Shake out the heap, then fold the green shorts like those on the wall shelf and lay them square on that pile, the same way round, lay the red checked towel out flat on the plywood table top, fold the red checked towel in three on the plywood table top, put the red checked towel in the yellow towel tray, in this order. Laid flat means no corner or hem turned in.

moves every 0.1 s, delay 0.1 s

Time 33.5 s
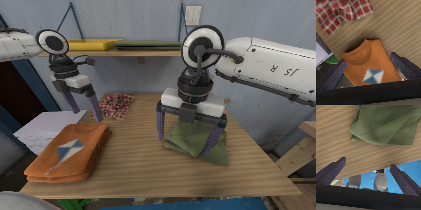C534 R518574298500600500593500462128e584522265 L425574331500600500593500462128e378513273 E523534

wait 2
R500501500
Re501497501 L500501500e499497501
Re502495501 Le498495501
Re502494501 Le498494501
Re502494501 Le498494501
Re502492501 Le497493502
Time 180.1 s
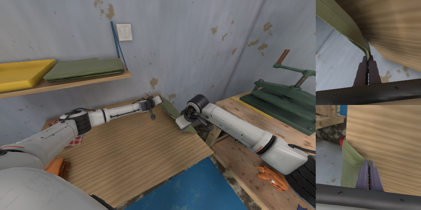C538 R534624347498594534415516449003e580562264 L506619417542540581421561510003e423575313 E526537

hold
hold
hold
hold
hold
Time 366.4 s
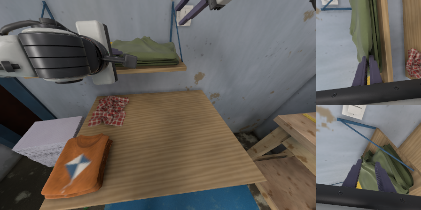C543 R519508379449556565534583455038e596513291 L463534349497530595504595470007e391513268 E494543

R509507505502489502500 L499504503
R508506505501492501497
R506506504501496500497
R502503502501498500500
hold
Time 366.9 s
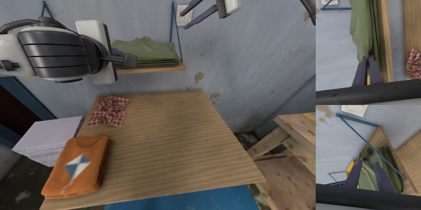C543 R524512381437553557540585464035e600519291 L463534349497530595504595470007e391513268 E494543

R500501501
hold
L499504502500500500514
R502500501499501500500 L499502501
R505500501499502500505 L499500498499500500517
R508499501500503500500 L499499493
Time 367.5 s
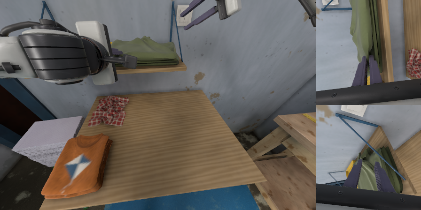C543 R525512381437553557539585464035e600519291 L463534349497529596504596471011e391513268 E494543

R509498499500504500509 L500503485498500500503
R510496498500506500500 L500502480
R512497500500506500504 L501502478e500493496
R513497500500506500500 L502503477e501491496
R514497500500506500503 L504503477498499500503
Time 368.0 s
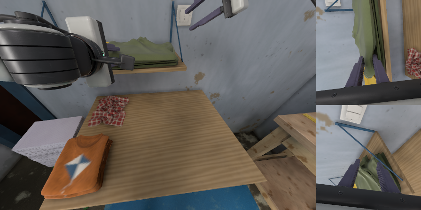C544 R530511381442553562536585461048e603519289 L463532342498529596504596471025e391511266 E494543

R513497499500506500500 L504501478
R513498500499506500504 L504502480
R511498500499506500500 L504502482
R510498500500505500500 L504502484500500500500
R509498500500504500500 L503502487
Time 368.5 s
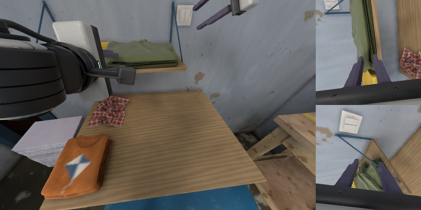C544 R537510381450554568531584456055e606518286 L465533331497530595505595470028e392508266 E494543

R506499500500503500500 L502501490
R503500500 L501501495
hold
L500500500
hold
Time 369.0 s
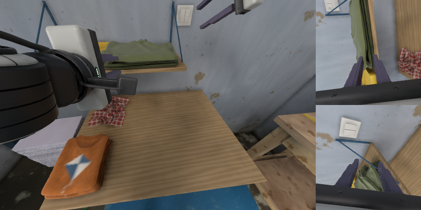C544 R540509381453553570529585455055e608518285 L466534326497530595505595470028e394507267 E494543

hold
hold
R499500499
hold
R500499499
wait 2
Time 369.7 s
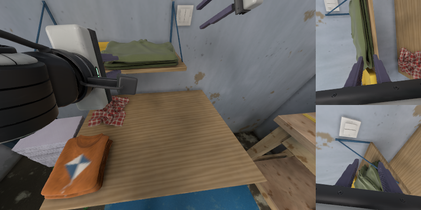C544 R540509381453553570529584455055e608518285 L467534326497530595505595470028e394507267 E494543

hold
B500500504
B500500517
B500500535
R497500501 L498500500 B500500551
B500500559
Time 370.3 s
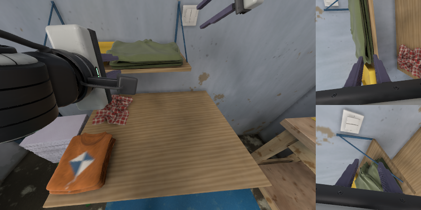C544 R540509381453553570529585455055e606518287 L466534326497530595504595470028e392507265 E494543

R498500500 B500500561
B500500556
B500500545
R501500500 B500500529
R502500500 B500500512
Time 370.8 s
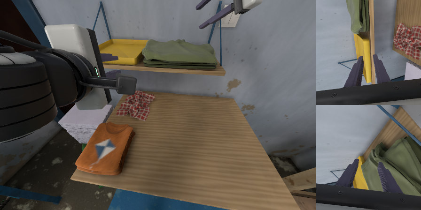C544 R539509381453554570529584455055e607517285 L466534326497530595505595470028e394507267 E494543

R503500499 L502500500
hold
hold
hold
hold
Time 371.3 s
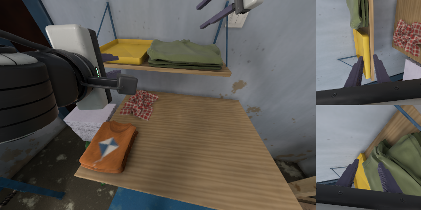C544 R540509381453553570529585455055e608518285 L467534326497530595505595470028e394507267 E494543

hold
hold
R502502503
R505505505499500499500
R508507508498500499500
R510508510498500498500
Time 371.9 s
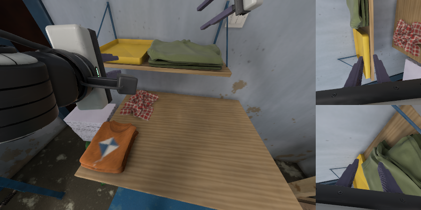C544 R541510382453554570530584455055e607518285 L467534326497530595505595470028e394507267 E494543

R512510512497500498500
R513512513497500498500
R512513514497500498500
R511513515497500497500
R507513515
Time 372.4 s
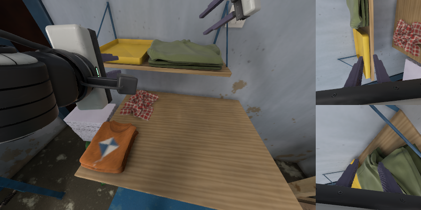C544 R547515388455559567533581451055e604518288 L467534326497530595505595470028e394507267 E494543

R503514515499501499500
R502513514
R500511513
R499509510
R499507507
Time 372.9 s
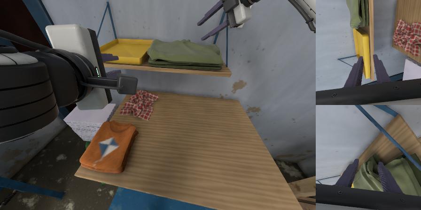C544 R549523397456562565534579449055e600519291 L467534326497530595505595470028e394507267 E494543

R499503504
hold
R500500500
hold
hold
R498501501
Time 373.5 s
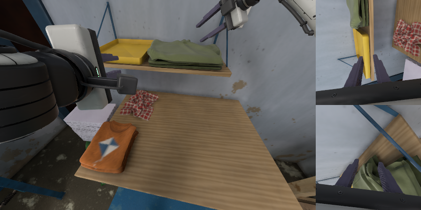C544 R548525398456562566534579449055e599520292 L467534326497530595505595470028e394507267 E494543

R496502501
R494503501
R493504501
R491505501
R490506501
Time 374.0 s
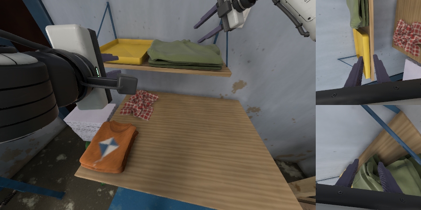C544 R545526399457562566534579449055e598521293 L467534326497530595505595470028e394507267 E494543

R489506502
R489506503
R489506503
R490506504
R491505506
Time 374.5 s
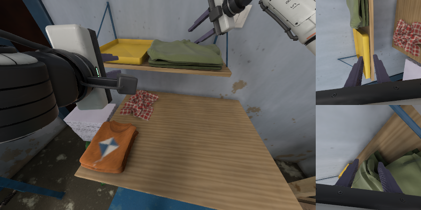C544 R539529400456562566534579449055e596522294 L467534326497530595505595470028e394507267 E494543

R491505507
R491505508
R491506510
R490506513
R491506514
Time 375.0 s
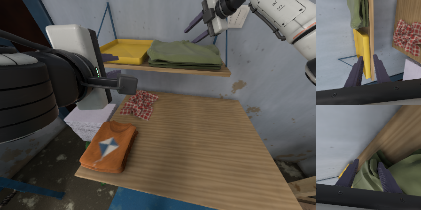C543 R535530404457562565534579449055e591522297 L467534326497530595505595470028e394507267 E494543

R492506515
R493506516
R494506516
R495506516
R497505516
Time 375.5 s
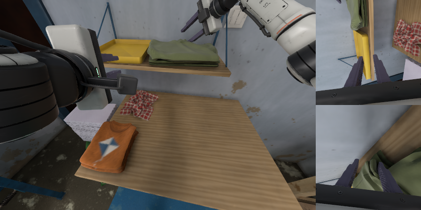C543 R533530410456562565534578448055e581520300 L467534326497530595505595470028e394507268 E494543

R497506514
R497506512
R497505510501500501500
R497505509
R498506507
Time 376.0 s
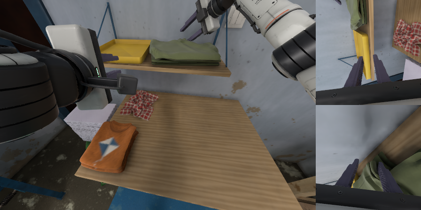C543 R532530414456562565534578448055e572517301 L467534326497530595505595470028e394507268 E494543

hold
hold
R500506504
R501506503
R502506501
R504506499
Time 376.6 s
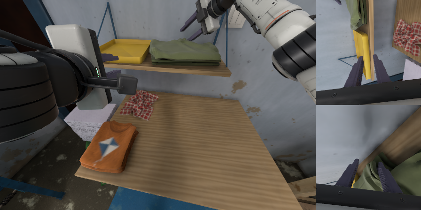C543 R532530414456562565534579449055e573518301 L467534326497530595505595470028e394507267 E494543

R506505497
R508505494
R511506492
R511506491
R509506493
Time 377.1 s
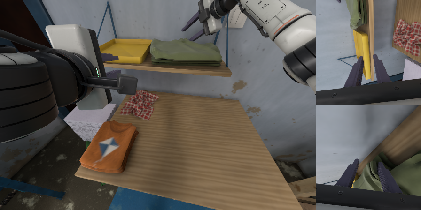C543 R534530411455560566533580450054e581520300 L467534326497530595505595470028e394507267 E494543

R507506494
R507506495
R507506495
hold
hold
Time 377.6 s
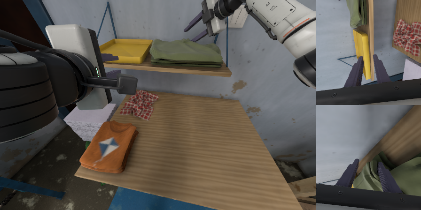C543 R537530409455560567533580450054e586521298 L467534326497530595505595470028e394507267 E494543

hold
hold
R503503499
R503501499
R503499499
R504496499
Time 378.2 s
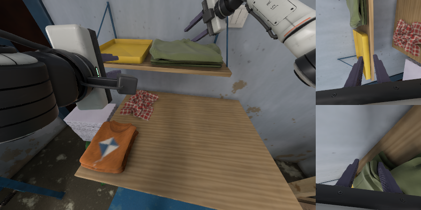C544 R537530409455560566534580450055e586521298 L467534326497531595505595470028e394507267 E494543

R503495499
R500494500
R500496500
R501497500
hold
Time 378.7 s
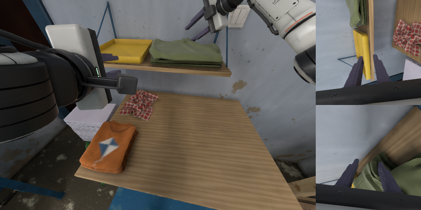C544 R538528408456561566534579449055e584519298 L467534326497530595505595470028e394507267 E494543

hold
R500500500
hold
R501499499
R502497497
R504494494
R506490490
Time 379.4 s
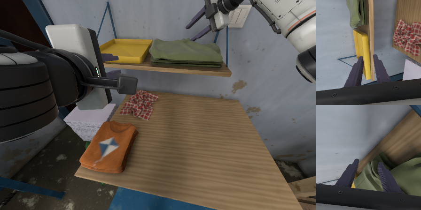C544 R538527407456561566534579449055e585519298 L467534326497530595505595470028e394507267 E494543

R508488486
R507486483
R507486480
R506486477
R506486475
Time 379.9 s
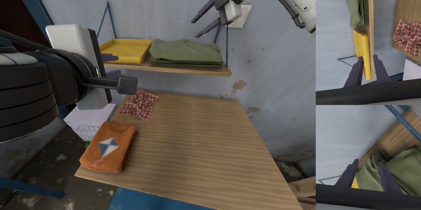C544 R542520399456561566534579449055e593517294 L467534326497530595505595470028e394507267 E494543

R505487473
R504488473
R503488473499501499500
R502488474499502499500
R501490474499502500500
